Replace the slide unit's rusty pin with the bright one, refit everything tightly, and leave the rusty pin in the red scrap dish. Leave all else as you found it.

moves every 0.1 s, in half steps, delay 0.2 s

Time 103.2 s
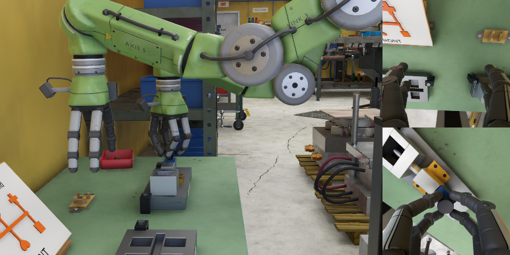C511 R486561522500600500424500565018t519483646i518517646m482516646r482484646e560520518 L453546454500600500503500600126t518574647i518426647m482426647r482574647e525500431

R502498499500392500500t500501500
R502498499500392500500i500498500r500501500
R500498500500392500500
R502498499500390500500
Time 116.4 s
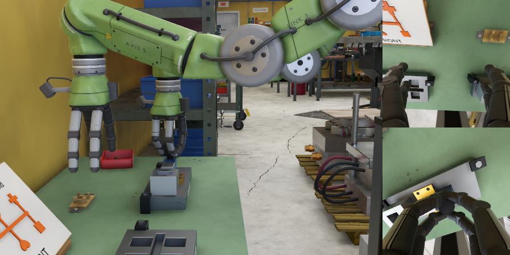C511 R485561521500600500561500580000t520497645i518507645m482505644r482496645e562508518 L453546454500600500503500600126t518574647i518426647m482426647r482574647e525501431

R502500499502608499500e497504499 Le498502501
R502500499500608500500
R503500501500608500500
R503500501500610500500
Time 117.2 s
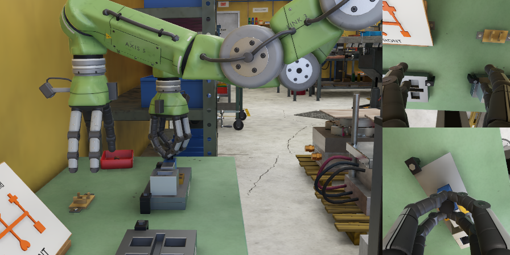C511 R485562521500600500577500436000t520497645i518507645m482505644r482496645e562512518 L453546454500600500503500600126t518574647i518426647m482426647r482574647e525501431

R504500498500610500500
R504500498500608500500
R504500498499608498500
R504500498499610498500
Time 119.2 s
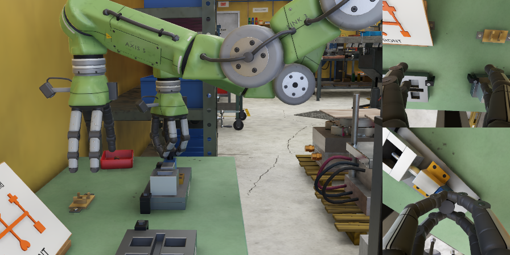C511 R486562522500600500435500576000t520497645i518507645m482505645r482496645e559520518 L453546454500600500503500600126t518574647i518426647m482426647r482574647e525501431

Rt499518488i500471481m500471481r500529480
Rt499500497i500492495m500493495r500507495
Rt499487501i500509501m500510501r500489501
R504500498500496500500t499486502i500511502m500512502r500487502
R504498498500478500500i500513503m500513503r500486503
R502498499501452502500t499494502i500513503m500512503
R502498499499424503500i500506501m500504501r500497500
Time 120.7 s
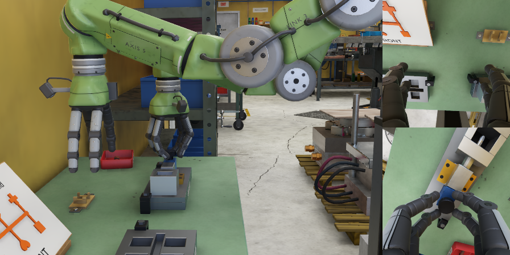C511 R485561521500600500422500438020t518482647i518518647m482518647r482482647e560517518 L453546454500600500503500600126t518574647i518426647m482426647r482574647e525501431

R503498501501392502500
R502498499501392502500
R502498499500392500500
R502498499500392500500
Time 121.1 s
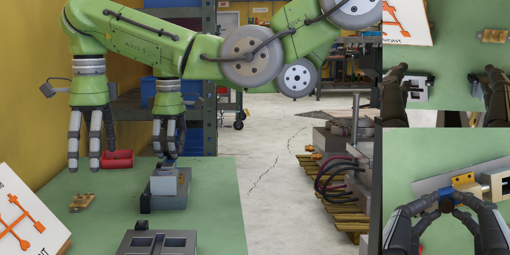C511 R485561521500600500490500400020t518482647i518518647m482518647r482482647e561515518 L453546454500600500503500600126t518574647i518426647m482426647r482574647e525501431

R502498499500392500500
R502500499500390500500
R502500499501390502500
R504500500501392502500
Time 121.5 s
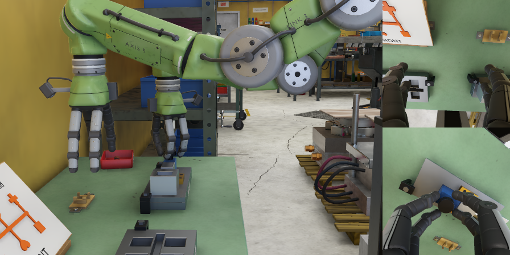C511 R485561521501600500565499424020t518482647i518518647m482518647r482482647e561513518 L453546454500600500503500600126t518574647i518426647m482426647r482574647e525501431

R502498499498392501500
R502498499500392500500
R502498499501392502500
R502498499500392500500
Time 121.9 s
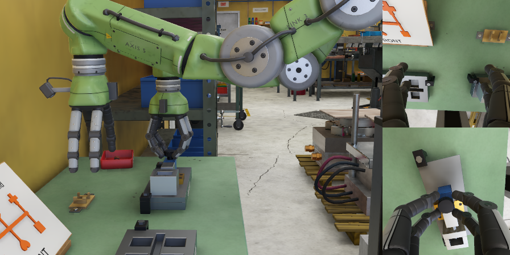C511 R486561522500600500600500495020t518482647i518518647m482518647r482482647e561511518 L453546454500600500503500600126t518574647i518426647m482426647r482574647e525501431

R502498499498392501500
R502500499498392501500
R502498499501392502500
R502498499501390502500
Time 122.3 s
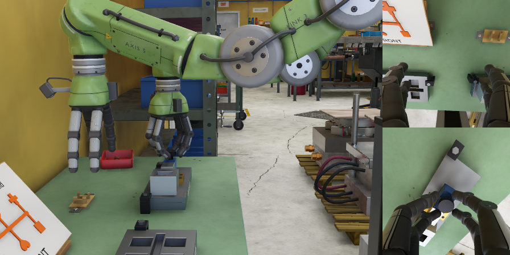C511 R486561521501600499573500568020t518482647i518518647m482518647r482482647e562508518 L453546454500600500503500600126t518574647i518426647m482426647r482574647e525501431

R502498499500390500500
R503500501500392500500
R502498499498396501500
R502498499498414501500
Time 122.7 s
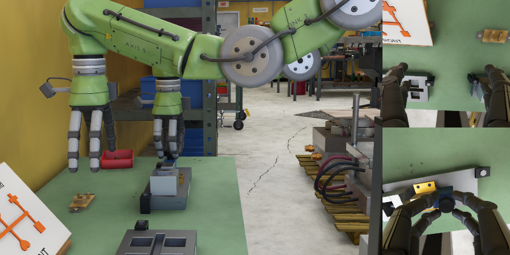C511 R485561521500600500501500600020t518482647i518518647m482518647r482482647e562505518 L453546454500600500503500600126t518574647i518426647m482426647r482574647e525501431

R502498499500438500500
R502500499500466500500
hold
hold
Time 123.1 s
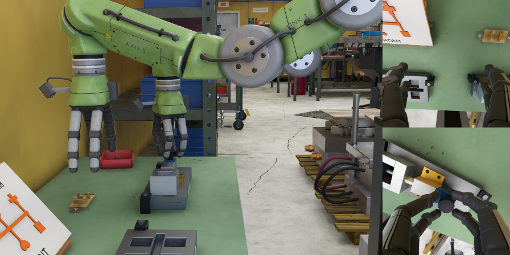C511 R486561521501600500454500589020t518482647i518518647m482518647r482482647e562504518 L453546454500600500503500600126t518574647i518426647m482426647r482574647e525501431

Rt500503500i500497500m500497500r500503500
Rt500506500i500494500m500494500r500505500
Rr500505500
Rt500506500i500494500m500494500r500505500
Rt500506500i500494500m500494500r500505500
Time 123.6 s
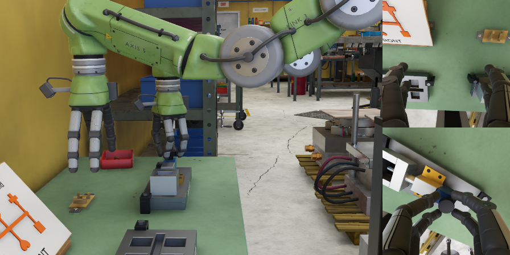C511 R485561521501600500454501589013t518486647i518514647m482514647r482485647e562504518 L453546454500600500503500600126t518574647i518426647m482426647r482574647e525501431

Rt500506500i500494500m500494500r500505500
Rt500500499i500499499m500499499r500503500
R504500500501504502500t500513493i500481490m500480490r500518491
R504500500500522500500t500525484i500465476m500464476r500535477
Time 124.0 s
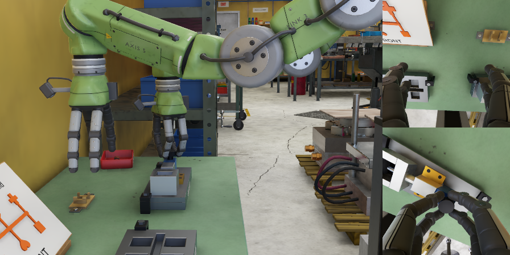C511 R485561521500600500454500589003t518491648i518510648m482511648r482489647e562504518 L453546454500600500503500600126t518574647i518426647m482426647r482574647e525501431

R502500499500544500500t500534477i500455463m500455463r500544464
R502498499500574500500t499530479i500458465m500459466r500540467
R504498498500596500500t499528480i500459467m500460468r500540468
R504498498500604500500t499525483i500462471m500464472r500536473
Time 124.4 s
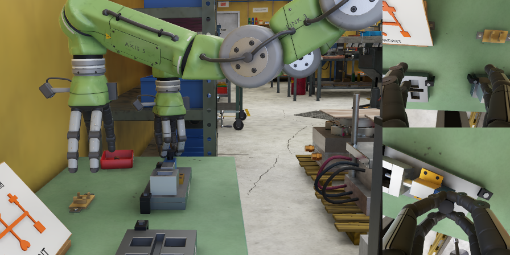C511 R485562522500600500476500597000t519496644i518506645m482504644r482495644e562505518 L453546454500600500503500600126t518574647i518426647m482426647r482574647e525501431

R502500499502606499500t499499503i500498502m500500503r500501503
R502500499502606499500
R502500499500606500500t499500502m500499502r500502502
R502504499500608500500t499512494i500481490m500481490r500518490
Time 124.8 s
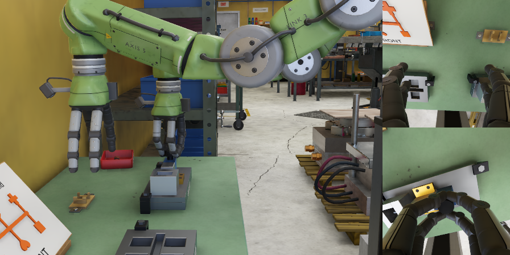C511 R486561522500600500551500586000t519495646i518507646m482506646r482494646e562508518 L453546454500600500503500600126t518574647i518426647m482426647r482574647e525501431

R502504499499608498500t499521488i500469481m500470481r500530481
R502504499499606498500t499531479i500456466m500457466r500542466
R502502499500606500500t499533476i500454461m500455461r500545462
R502502499502606499500m500455462
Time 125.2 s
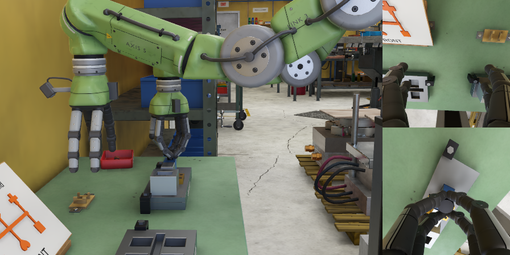C511 R486561521500600500597500524000t519496646i518506647m482505646r482495646e562510518 L453546454500600500503500600126t518574647i518426647m482426647r482574647e525501431

R502502499500606500500r500544463
R502502499500606500500
R502502499499608498500i500455462
R502502499499608498500
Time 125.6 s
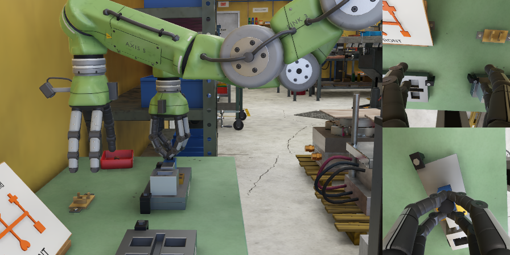C511 R486561521500600500586500449000t520496646i518505646m482505646r482496646e561513518 L453546454500600500503500600126t518574647i518426647m482426647r482574647e525501431

R501500502500608500500
R502500504500608500500r500541464
R503500501500606500500m500453461
R502500499500588500500m500451458r500537467
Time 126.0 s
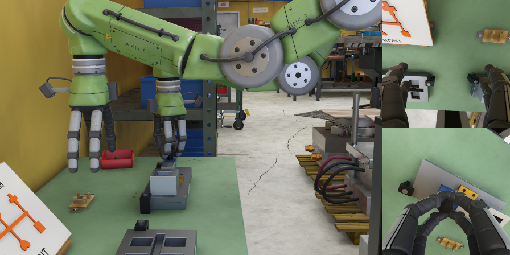C511 R485562521500600500525500403000t519495646i518503646m482507647r482499645e561515518 L453546454500600500503500600126t518574647i518426647m482426647r482574647e525501431

R502498499500564500500
R502498499500536500500i500459464
Rr500534469
hold
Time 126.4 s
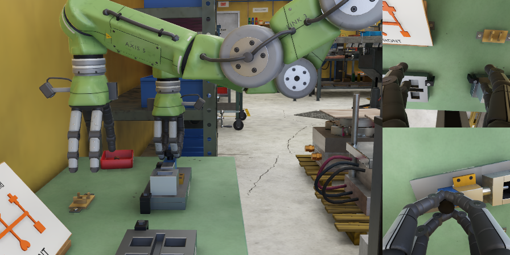C511 R485562522501600500470500405000t519493647i518501645m482511649r482504643e560516518 L453546454500600500503500600126t518574647i518426647m482426647r482574647e525501431

hold
R504498498501492502500t499532479i500463469m500452463r500530474
R504498498501478502500t499517490i500481486m500470481r500513490
R502496499500462500500t499497498i500506498m500496495r500489501
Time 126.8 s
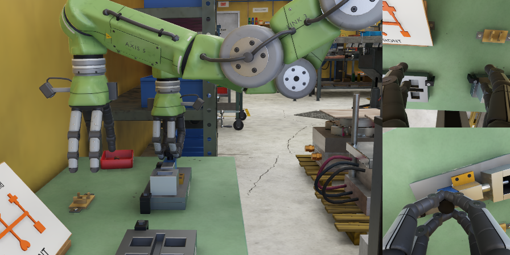C511 R485562522501600500469500405000t519493647i518501645m482511649r482504643e560516518 L453546454500600500503500600126t518574647i518426647m482426647r482574647e525501431

R502496499500448500500t499489500i500515501m500507498r500480504
R502494499499438503500i500515502r500480504
R504492498499436503500i500516503r500478505
R504494500500444500500i500515502r500480504
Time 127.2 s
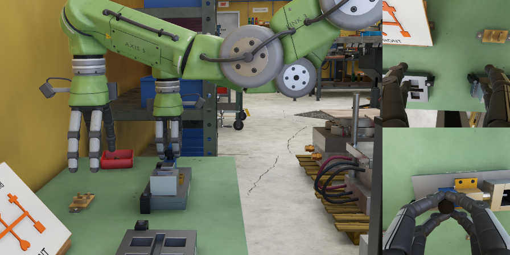C511 R485562521501600500502500400003t519488646i518506644m482513647r482497643e561515518 L453546454500600500503500600126t518574647i518426647m482426647r482574647e525501431

R503498501500458500500i500505500r500492501
R500500500500476500500i500499500r500501500
Rr500505500
hold
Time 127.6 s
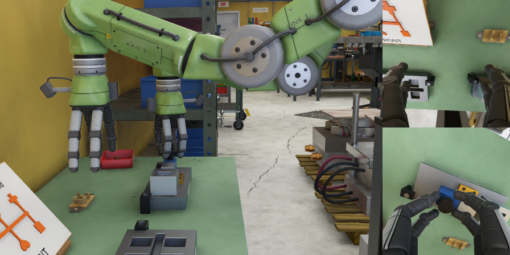C511 R486561522500600500538500408023t518482647i518521647m482517647r482477647e561514518 L453546454500600500503500600126t518574647i518426647m482426647r482574647e525501431

Rr500503500
Rt500503500i500497500m500497500r500503500
Rt500505500i500494500m500494500r500506500
Rt500505500r500506500
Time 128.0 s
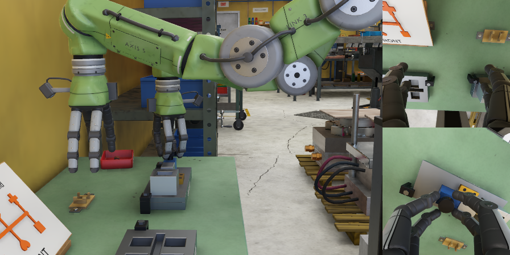C511 R485561521501600500540500408019t518483647i518518647m482517647r482482647e561514518 L453546454500600500503500600126t518574647i518426647m482426647r482574647e525501431

R502498499t500505500i500494500m500494500r500506500
Rt500505500i500494500m500494500r500506500
Rt500505500i500494500m500494500r500506500
Rt500505500i500494500m500494500r500507500
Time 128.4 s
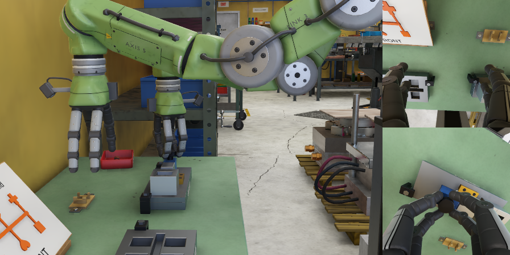C511 R486561521501600500540500408006t518489647i518511647m482511647r482489647e561514518 L453546454500600500503500600126t518574647i518426647m482426647r482574647e525501431

Rt500506500i500499499r500502499
R502500499501502502500t500508496i500488494m500488494r500513494
R502500499500516500500t500520488i500470482m500470481r500530481
R502500499500534500500t500530478i500457467m500457465r500543466
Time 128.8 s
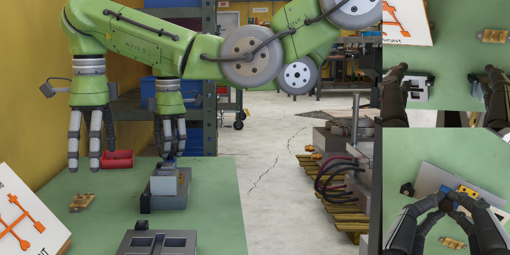C511 R485561522500600500539500408001t519492648i518509647m482508648r482491648e561514518 L453546454500600500503500600126t518574647i518426647m482426647r482574647e525501431

R502500499500552500500t499531477i500456464m500456462r500545463
R503498501500568500500t499529479m500457464
R503498501500576500500t499526483i500460469m500460469r500541469
R503500501500574500500t500521487i500466476m500466476r500534476
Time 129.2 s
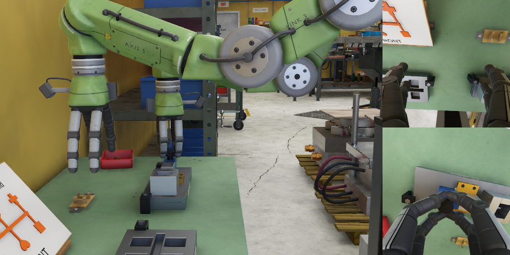C511 R485562521500600500504500400000t519497644i518506645m482504645r482495645e561515518 L453546454500600500503500600126t518574647i518426647m482426647r482574647e525501431

R504500500500560500500t500519489i500468479m500468479r500532479
R504500498502544499500t499519488
R504500498502524499500t499523486i500464475m500464474r500536474
Rt499522486i500465476m500465475r500536475
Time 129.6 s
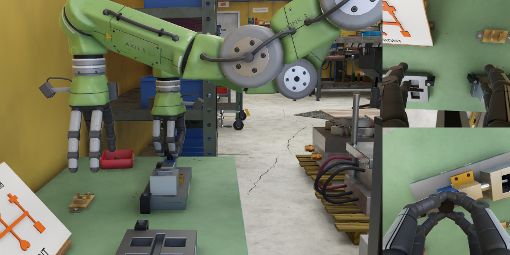C511 R485562521500600500460500408000t520496645i518506645m482505646r482495646e560517518 L453546454500600500503500600126t518574647i518426647m482426647r482574647e525501431

Ri500464475m500464474r500536474
Rt499525483i500461470m500461469r500540469
R504500500500502500500t499528480i500458466m500458465r500543465
R504500500500520500500
R504500500500546500500
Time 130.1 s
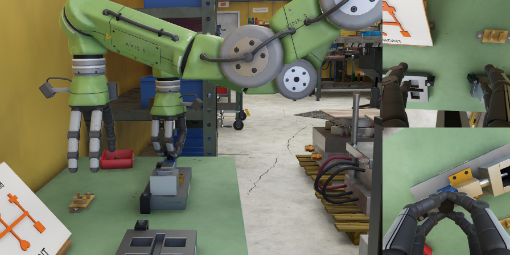C511 R485562521500600500457500410000t520496644i518506645m482504645r482495645e560517518 L453546454500600500503500600126t518574647i518426647m482426647r482574647e525501431

R504500498500574500500
R504500498500596500500
R504500498500606500500
R504500498500604500500
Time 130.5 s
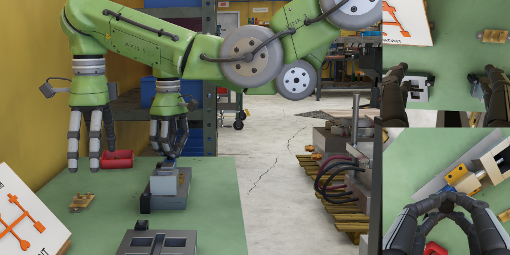C511 R485562521500600500424500435000t520496644i518505645m482505645r482495645e560518518 L453546454500600500503500600126t518574647i518426647m482426647r482574647e525501431

R502498499500586500500m500456464r500540466
R502498499500564500500t499531479
R502496499500536500500m500452461r500535469
Rt499533478r500533470
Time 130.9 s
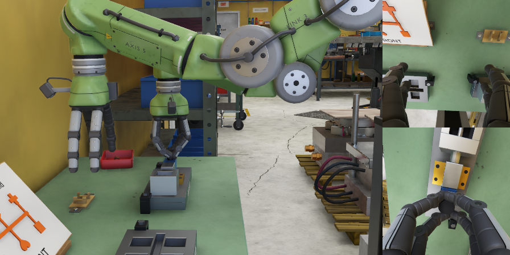C511 R486562522500600500400500496000t519492646i518501644m482510648r482503643e560519518 L453546454500600500503500600126t518574647i518426647m482426647r482574647e525501431

Ri500464468
R500496500503504501500
hold
hold
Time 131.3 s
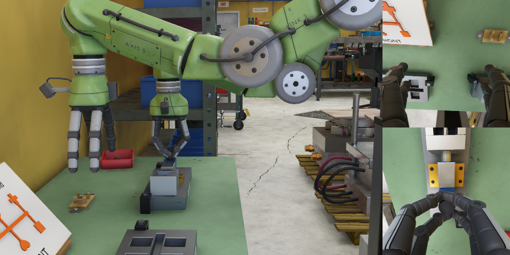C511 R486562522500600499400500505000t519491646i518500644m482511648r482504643e560519518 L453546454500600500503500600126t518574647i518426647m482426647r482574647e525501431

hold
hold
R502494499500490500500t499530481i500468473m500454465r500529475
R502494499500476500500t499516491i500485489m500472483r500512490
R500494500501460502500t499498499i500508501m500497496r500488502
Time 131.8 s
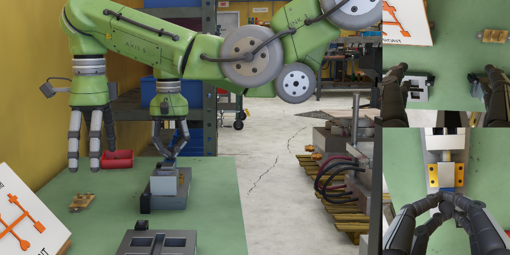C511 R486562522500600500400500505000t519491646i518500644m482511648r482504643e560519518 L453546454500600500503500600126t518574647i518426647m482426647r482574647e525501431

R502494499501448502500t500491501i500517503m500507499r500480504
R502492499503438501500t500492501i500519503m500507499r500478504
R502492499503436501500i500521503r500477504
R502494499500444500500i500521503r500477504
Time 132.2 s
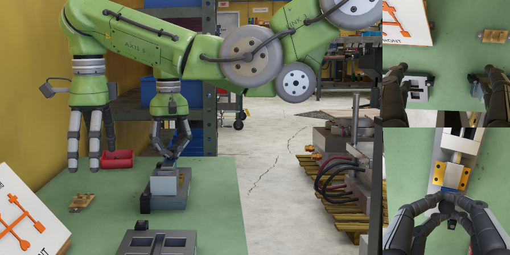C511 R486562521500600499404500471001t519487646i518504644m482513646r482497643e560518518 L453546454500600500503500600126t518574647i518426647m482426647r482574647e525501431

R504500498499458498500i500508501r500490502
R502500499500476500500i500498500r500502500
Ri500494500r500507500
R502498499r500507499
